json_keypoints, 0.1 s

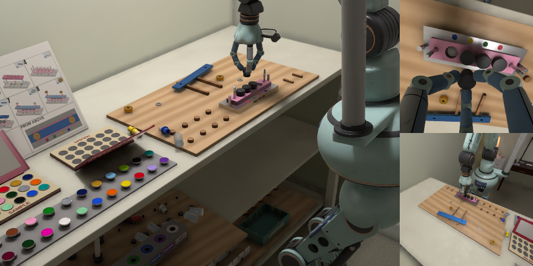R 379 -34 110, 0 0 -100, 30 95 0, 23, tips 0 -19 147, 17 10 146, -18 10 146. Base. Camera -527 1275 779, 56 -66 -50, -77 -64 -1
{"arm": {"points": [378.3, -34.3, 230.3, 372.2, -54.5, 110.2, 385.4, -13.2, 110.4], "thumb": [0.0, -18.9, 146.6], "index": [17.3, 10.1, 146.1], "middle": [-17.5, 10.0, 146.0]}, "base": [0.0, 0.0, 0.000]}

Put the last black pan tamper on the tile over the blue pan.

{"arm": {"points": [358.4, -64.8, 213.3, 352.9, -76.8, 93.2, 363.4, -50.4, 93.4], "thumb": [0.0, -10.6, 143.0], "index": [7.4, 4.8, 141.2], "middle": [-7.2, 3.6, 140.7]}}
